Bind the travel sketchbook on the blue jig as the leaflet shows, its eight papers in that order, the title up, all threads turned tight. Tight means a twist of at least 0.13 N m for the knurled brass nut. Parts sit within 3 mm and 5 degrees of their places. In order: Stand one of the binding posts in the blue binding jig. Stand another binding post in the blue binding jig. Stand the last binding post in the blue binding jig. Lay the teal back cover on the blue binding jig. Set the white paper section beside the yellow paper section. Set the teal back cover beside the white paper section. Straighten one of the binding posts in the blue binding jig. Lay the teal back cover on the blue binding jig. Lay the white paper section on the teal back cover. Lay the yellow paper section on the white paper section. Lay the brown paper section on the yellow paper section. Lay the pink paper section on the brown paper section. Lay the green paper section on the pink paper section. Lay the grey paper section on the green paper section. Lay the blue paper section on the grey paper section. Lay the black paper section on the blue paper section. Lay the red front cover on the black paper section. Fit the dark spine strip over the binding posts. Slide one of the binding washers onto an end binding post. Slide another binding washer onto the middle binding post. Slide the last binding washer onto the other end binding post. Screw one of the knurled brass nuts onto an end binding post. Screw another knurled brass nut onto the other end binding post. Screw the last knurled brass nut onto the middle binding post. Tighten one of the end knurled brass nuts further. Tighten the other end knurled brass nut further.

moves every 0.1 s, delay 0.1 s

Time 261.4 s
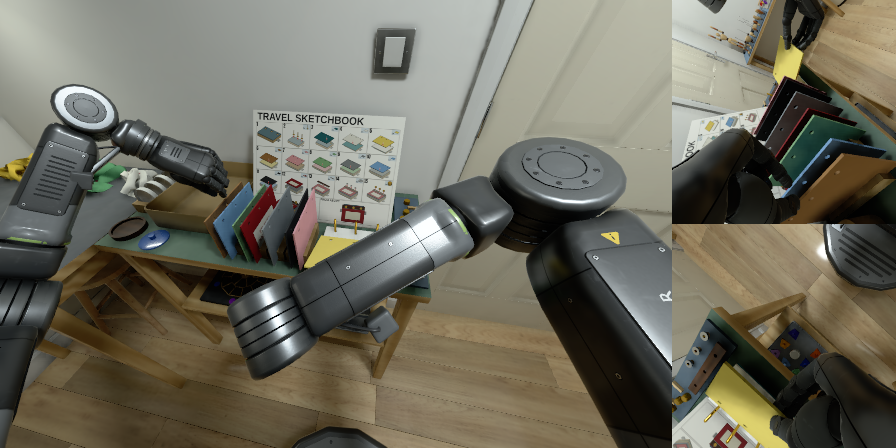C543 R505588310522520595515596476000t515539624i520553626m505552624r487549622l473551610e556533296 L433572353508591542402500519001t515465625i516441626m506457574r490460566l479461560e391569280 E504533

R508496535506499501500
R507501530
R505505522 L501498499
R503505511
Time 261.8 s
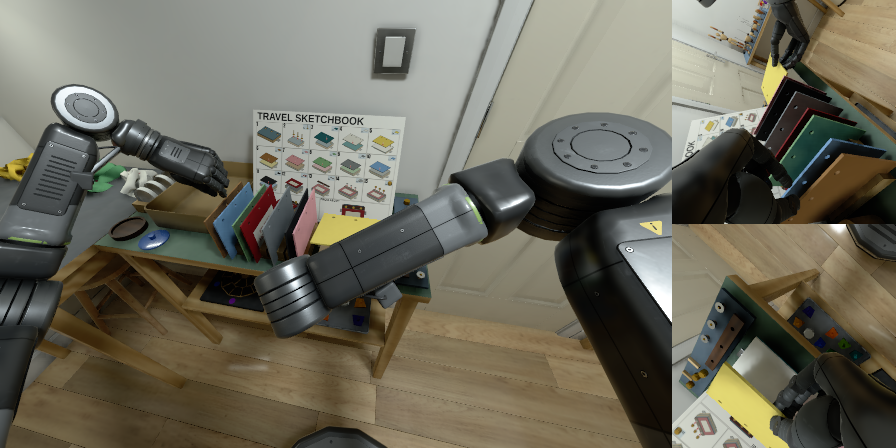C543 R508586324521510597514598486000t515539624i520553626m505552624r487549622l473551610e560528294 L433572353508591542402500519001t515465625i516441626m506457574r490460566l479461560e391569280 E504533

hold
hold
hold
hold
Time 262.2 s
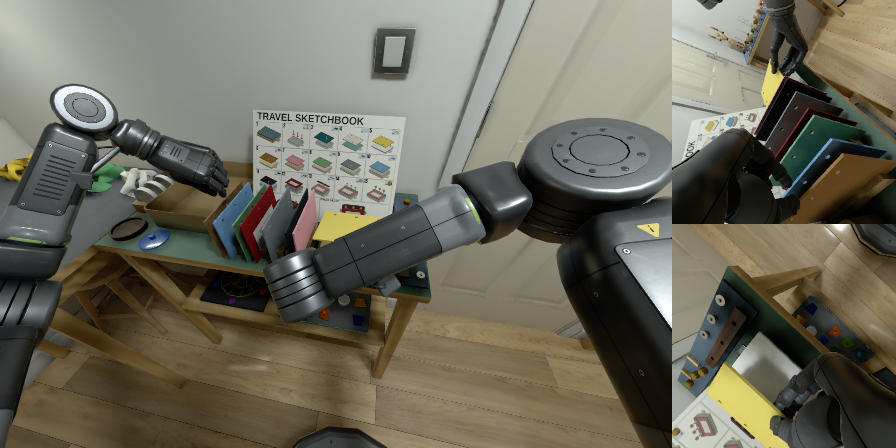C543 R508587327521511597514598486000t515539624i520553626m505552624r487549622l473551610e561530294 L433572353508591542402500519001t515465625i516441626m506457574r490460566l479461560e390569280 E504533

R501502499501500500500
R501506499t499516493m499497498
R500508499
R500508499
